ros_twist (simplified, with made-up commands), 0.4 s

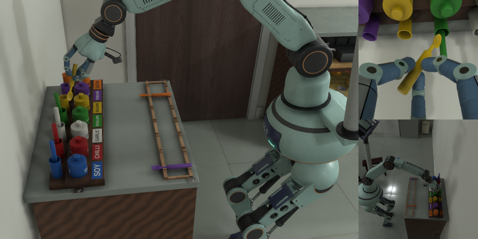R 709 -77 178, 54 -6 -84, 51 82 26, 10, tips 0 -13 146, 11 7 145, -12 7 146. Base. Camera 613 1049 776, -18 -80 -57, -98 19 4

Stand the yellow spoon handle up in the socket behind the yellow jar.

twist: {linear: {x: 0.085, y: -0.066, z: 0.011}, angular: {x: -0.84, y: 0.28, z: 1.04}}
gripper: {position: 0.000}
thumb: {thumb_x: 0.000, thumb_y: 0.000, thumb_z: 0.000}
index: {index_x: 0.003, index_y: 0.001, index_z: 0.001}
middle: {middle_x: 0.000, middle_y: 0.000, middle_z: 0.000}
cmd_vel: {linear: {x: 0.000, y: 0.000}, angular: {z: 0.000}}
